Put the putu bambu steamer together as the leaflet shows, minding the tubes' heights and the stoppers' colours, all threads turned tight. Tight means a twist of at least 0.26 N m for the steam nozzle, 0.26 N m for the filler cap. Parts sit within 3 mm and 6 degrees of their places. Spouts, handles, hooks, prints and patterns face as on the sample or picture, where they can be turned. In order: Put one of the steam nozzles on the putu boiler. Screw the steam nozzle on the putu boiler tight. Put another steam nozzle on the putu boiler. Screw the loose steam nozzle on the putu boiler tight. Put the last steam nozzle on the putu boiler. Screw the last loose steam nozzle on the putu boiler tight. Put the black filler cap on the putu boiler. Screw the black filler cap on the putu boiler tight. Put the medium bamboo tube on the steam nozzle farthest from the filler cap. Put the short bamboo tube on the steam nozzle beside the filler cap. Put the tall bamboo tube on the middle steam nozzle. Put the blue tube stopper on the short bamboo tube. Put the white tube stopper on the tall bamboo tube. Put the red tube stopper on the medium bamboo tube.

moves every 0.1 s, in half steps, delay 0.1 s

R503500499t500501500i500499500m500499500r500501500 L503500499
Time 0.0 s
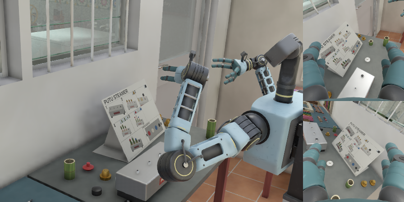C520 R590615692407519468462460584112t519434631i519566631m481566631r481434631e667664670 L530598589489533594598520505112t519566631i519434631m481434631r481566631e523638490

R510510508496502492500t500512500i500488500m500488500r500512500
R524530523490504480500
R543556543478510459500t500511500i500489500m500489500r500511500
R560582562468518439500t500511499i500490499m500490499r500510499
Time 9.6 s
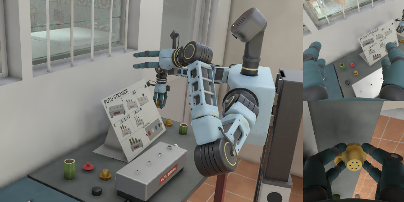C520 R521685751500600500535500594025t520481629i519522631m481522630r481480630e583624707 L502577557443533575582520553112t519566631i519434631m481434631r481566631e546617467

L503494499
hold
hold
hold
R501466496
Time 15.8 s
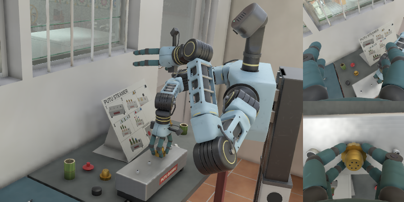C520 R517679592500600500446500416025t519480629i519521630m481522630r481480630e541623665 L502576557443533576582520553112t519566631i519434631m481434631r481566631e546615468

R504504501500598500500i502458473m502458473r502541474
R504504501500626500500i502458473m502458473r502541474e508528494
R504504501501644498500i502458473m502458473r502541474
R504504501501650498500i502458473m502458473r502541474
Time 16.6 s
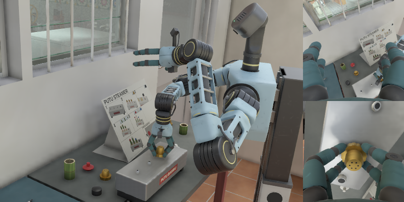C520 R517680592500600500406500535025t519480629i519521630m481522630r481480630e544631663 L502576557443533576582520553112t519566631i519434631m481434631r481566631e546615468

R504504501500652500500i502458473m502458473r502541474e515538488
R504502501500652500500i502458473m502458473r502541474e509524490
R504502499500652500500i502458473m502458473r502541474
R504502499500652500500i502458473m502458473r502541474e504508495
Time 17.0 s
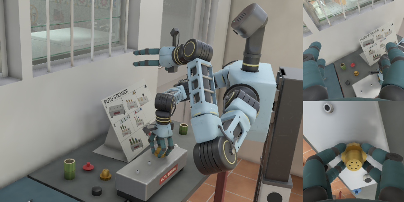C520 R517680592500600500463500593025t519480629i519521630m481521630r481480630e545635662 L502576557444533576582520553112t519566631i519434631m481434631r481566631e546615468

R504502499500652500500i502458473m502458473r502541474e501504496
R504502499500650500500i502458473m502458473r502541474e498498499
R504502499500650500500i502458473m502458473r502541474e498498499
R504502501500650500500i502458473m502458473r502541474
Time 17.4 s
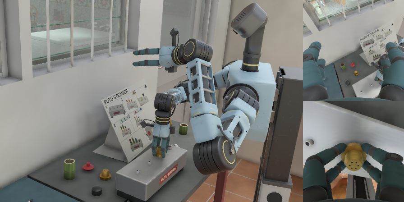C520 R516680592500600500535500594025t519480629i519521630m481521630r481480630e545635662 L502576557444533576582520553112t519566631i519434631m481434631r481566631e546616468

R502502501500652500500i502458473m502458473r502541474e500500500
R502502501500652500500i502458473m502458473r502541474
R502502501500652500500i502458473m502458473r502541474e500498500
R502502501500650500500i502458473m502458473r503541474e503504499
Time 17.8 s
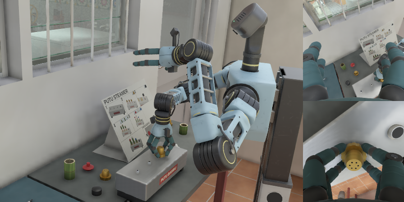C520 R516680592500600500593500538025t519480629i519521630m481521630r481480630e546636662 L502576557444533576582520553112t519566631i519434631m481434631r481566631e546616468

R502502501500650500500i503458473m503458473r503541474e501502498
R502502501500650500500i503458473m503458473r503541474e500502500
R502502501500652500500i503458473m503458473r503541474e500500500
R502502501501652498500i503458473m503458473r503541474e500498500
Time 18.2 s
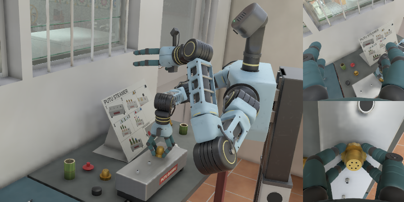C520 R516680592500600500590500457025t519480629i519521630m481521630r481480630e546636662 L502576557444533576582520553112t519566631i519434631m481434631r481566631e546616468

R502502501501652498500i503458473m503458473r503541474
R502502501500626500500i503458473m503458473r503541474
R502502501500582500500i503458473m503458473r503541474
Ri503458473m503458473r503541474
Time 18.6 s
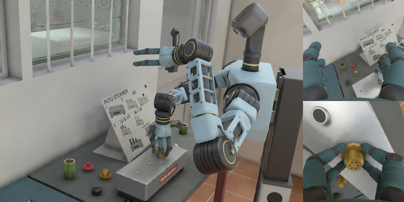C520 R516680592500600500525500403025t519480630i519521630m481521630r481480630e547638661 L502576557443533576582520553112t519566631i519434631m481434631r481566631e545616468

Ri503458473m503458473r503541474
Rt498526489i503458473m503458473r503541474
Ri503458473m503458473r503541474
Rt499520492i502466482m502466482r502533482
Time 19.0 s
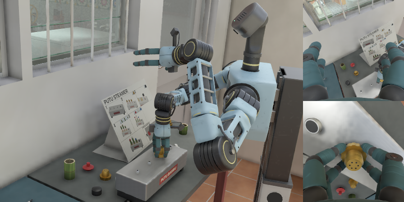C520 R516680592500600500514500401025t519480630i519521630m481521630r481480630e547638661 L502576557443533576582520553112t519566631i519434631m481434631r481566631e545616468

Rt500507498i501487496m501487496r501512496
Rt500499500i500501500m500501500r500499500
R502502501500498500500t500497500i500503500m500503500r500497500
R504502501500490500500t500496500i500505500m500505500r500496500
R504502499500452500500t499494500i500507500m500506500r500493500
R504500501500412500500t499493501i500507501m500507501r500492501
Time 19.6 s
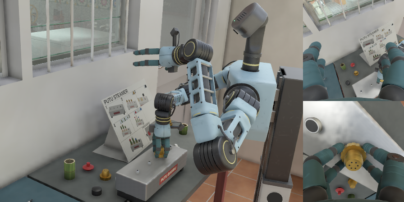C520 R517680592500600500521500402035t519475630i519526630m481526630r481475630e547638661 L502576557443533576582520553112t519566631i519434631m481434631r481566631e545616468

R502500501500378500500t499493501
R503498503500364500500t500498501i500501501m500502501r500498501
R501498503500358500500
R504498501498358499500t500501500i500499500m500499500r500501500
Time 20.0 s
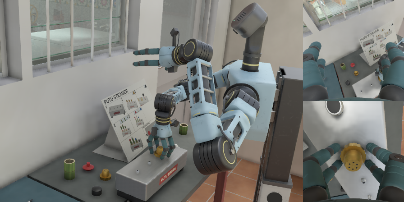C520 R517680592500600500579500439044t519470631i519530631m481530631r481470631e544633663 L502576557443533575582520553112t519566631i519434631m481434631r481566631e546616468

R502498501498356499500
R502498501498358499500
R502500501499358502500
R504500501500358500500
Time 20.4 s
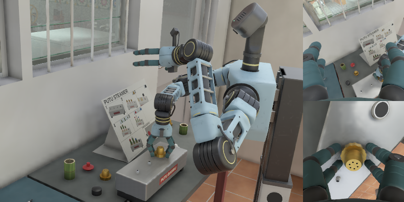C520 R517680592501600500600499504043t519470631i519530631m481530631r481470631e543629664 L502576557443533576582520553112t519566631i519434631m481434631r481566631e545616468

R504498501497356501500
R503498503498356499500
R501498503498356499500
R501500503500358500500
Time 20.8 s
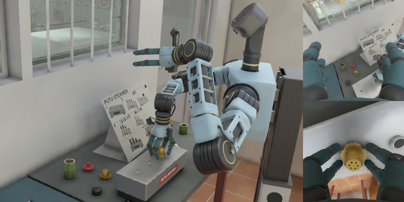C520 R517680592501600500567499575043t519470631i519530631m481530631r481470631e541624664 L502576557443533576582520553112t519566631i519434631m481434631r481566631e545616468

R502500501499358502500
R504500501499358502500
R502498501497358501500
R501498503498358499500
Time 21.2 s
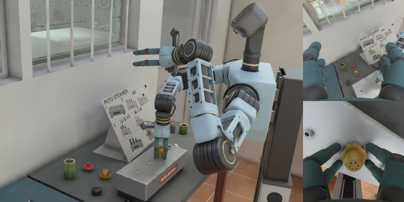C520 R517680592500600501484499599043t519470631i519530631m481530631r481470631e540619664 L502576557443533576582520553112t519566631i519434631m481434631r481566631e545616468

R501498503498358499500
R501498503500356500500
R504500501500356500500
R504498501500356500500
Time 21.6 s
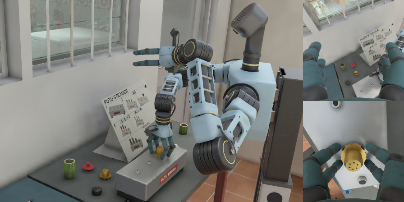C520 R517680592500600500424500565043t519470631i519530631m481530631r481470631e539617664 L502576557443533576582520553112t519566631i519434631m481434631r481566631e545616468

R504500501500358500500
R502498501498358499500
R502498501498358499500
R501500503498358499500
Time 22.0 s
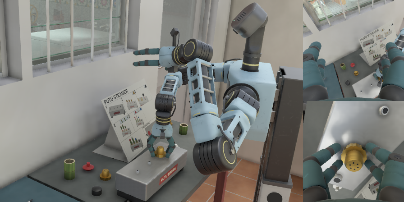C520 R517680592500600500402500482043t519470631i519530631m481530631r481470631e539614664 L502576557444533576582520553112t519566631i519434631m481434631r481566631e545616468

R501500503500356500500
R501500503500364500500
R502498501500400500500
hold
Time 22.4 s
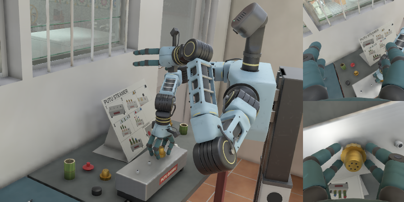C520 R517680592500600500435500424043t519470631i519530631m481530631r481470631e538612664 L502576557443533576582520553112t519566631i519434631m481434631r481566631e545616468

hold
hold
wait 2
Rt500505500i500495500m500495500r500506500
R504500501500502500500
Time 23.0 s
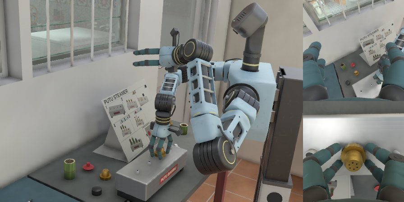C520 R517680592500600500448500415043t519470631i519529631m481530631r481470631e538611664 L502576557444533576582520553112t519566631i519434631m481434631r481566631e545616468

Rt500505500i500494500m500495500
R504500501500504500500t500505500i500494500m500495500r500506500
R502500501499504502500t500505500i500494500m500494500r500501500
R501500503499512502500t500505500i500499500m500499500
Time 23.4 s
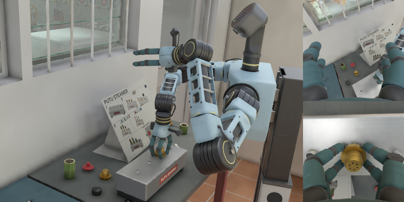C520 R517680592500600500446500416032t519477631i519524632m481525631r481475632e538611664 L502576557444533576582520553112t519566631i519434631m481434631r481566631e545616468

R501500503500542500500t500506498i500489497m500490497r500512497
R501500503500578500500t500517493i500473488m500473489r500529488
R502500501500612500500t500522490i500465482m500465483r500536483e503516503
R502498501500632500500t500522490i500464481m500465482r500536481
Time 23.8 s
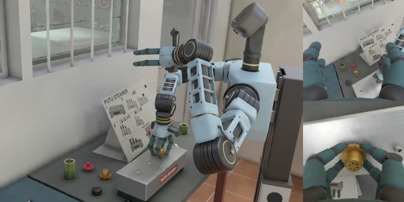C520 R517680592500600500427500432026t519479630i519522631m481522631r481477631e538612664 L502576557443533576582520553112t519566631i519434631m481434631r481566631e546616468

R502498501500642500500t499524489i500462478m500462479r500539478
R502498501500646500500t499526487i500458474m500459475r500542474
R504498501500648500500t499527486i500457472m500458473r500544472
R504498501500648500500i500457473
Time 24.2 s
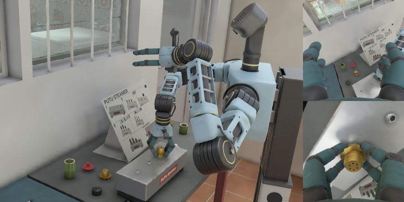C520 R516680592500600500400500493025t520480630i519521631m481521631r481478631e539614664 L502576557444533576582520553112t519566631i519434631m481434631r481566631e546615468

R504496501500648500500r500543473
R504496501500646500500
R504496501500646500500
R504496501500648500500
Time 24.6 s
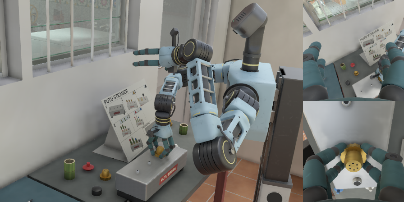C520 R516681592501600500434500575024t520481629i519521631m481521631r481478631e539618664 L502576557444533576582520553112t519566631i519434631m481434631r481566631e546615468

R504496501500648500500e506526500
R504498501502648501500
R504496501502646501500
R504496501502646501500
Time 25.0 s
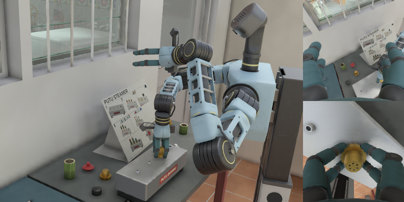C520 R516681592501600500510500599024t520481629i519521631m481521630r481478631e540622664 L502576557444533576582520553112t519566631i519434631m481434631r481566631e546615468

R504496501500648500500
R504496501500648500500
R504496501500648500500
R504496501502648501500
